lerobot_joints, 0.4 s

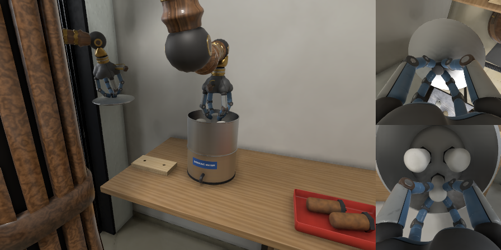R joints 31 10 -43 90 7 -95 -38, 603 -184 261, 3 2 -100, 64 77 3, 39, tips 0 -30 177, 28 0 176, 1 29 177, -31 0 177. L joints 92 50 -119 111 26 -72 102, 551 407 320, 31 11 -94, -37 -90 -23, 27, tips 0 24 176, 23 0 176, 0 -23 176, -24 0 176. Torso joints 772. Camera -272 -526 518, 83 46 -31, 49 -87 0
{"right_j1.pos": 30.8, "right_j2.pos": 10.1, "right_j3.pos": -42.6, "right_j4.pos": 89.6, "right_j5.pos": 7.5, "right_j6.pos": -95.3, "right_j7.pos": -38.2, "right_grip.pos": 20, "right_thumb_x.pos": 0.0, "right_thumb_y.pos": -29.9, "right_thumb_z.pos": 176.7, "right_index_x.pos": 28.4, "right_index_y.pos": -0.3, "right_index_z.pos": 176.5, "right_middle_x.pos": 0.5, "right_middle_y.pos": 29.1, "right_middle_z.pos": 176.6, "right_ring_x.pos": -30.5, "right_ring_y.pos": -0.2, "right_ring_z.pos": 177.3, "left_j1.pos": 92.2, "left_j2.pos": 49.6, "left_j3.pos": -118.9, "left_j4.pos": 111.1, "left_j5.pos": 26.3, "left_j6.pos": -72.2, "left_j7.pos": 101.8, "left_grip.pos": 14, "left_thumb_x.pos": 0.0, "left_thumb_y.pos": 23.7, "left_thumb_z.pos": 176.2, "left_index_x.pos": 22.8, "left_index_y.pos": -0.4, "left_index_z.pos": 176.1, "left_middle_x.pos": -0.4, "left_middle_y.pos": -22.8, "left_middle_z.pos": 176.1, "left_ring_x.pos": -23.5, "left_ring_y.pos": -0.3, "left_ring_z.pos": 176.3, "t1.pos": 772.3}

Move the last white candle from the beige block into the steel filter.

{"right_j1.pos": 30.9, "right_j2.pos": 10.1, "right_j3.pos": -42.4, "right_j4.pos": 90.1, "right_j5.pos": 7.8, "right_j6.pos": -96.3, "right_j7.pos": -38.4, "right_grip.pos": 13, "right_thumb_x.pos": 0.0, "right_thumb_y.pos": -3.9, "right_thumb_z.pos": 161.7, "right_index_x.pos": -8.6, "right_index_y.pos": -1.3, "right_index_z.pos": 152.5, "right_middle_x.pos": -0.8, "right_middle_y.pos": -6.7, "right_middle_z.pos": 154.7, "right_ring_x.pos": 8.4, "right_ring_y.pos": -1.2, "right_ring_z.pos": 151.3, "left_j1.pos": 92.3, "left_j2.pos": 49.7, "left_j3.pos": -118.9, "left_j4.pos": 111.3, "left_j5.pos": 26.3, "left_j6.pos": -72.3, "left_j7.pos": 101.9, "left_grip.pos": 6, "left_thumb_x.pos": 1.0, "left_thumb_y.pos": 1.7, "left_thumb_z.pos": 163.2, "left_index_x.pos": -14.1, "left_index_y.pos": -5.2, "left_index_z.pos": 149.1, "left_middle_x.pos": 2.6, "left_middle_y.pos": 13.2, "left_middle_z.pos": 151.1, "left_ring_x.pos": 13.5, "left_ring_y.pos": -1.4, "left_ring_z.pos": 149.4, "t1.pos": 772.2}
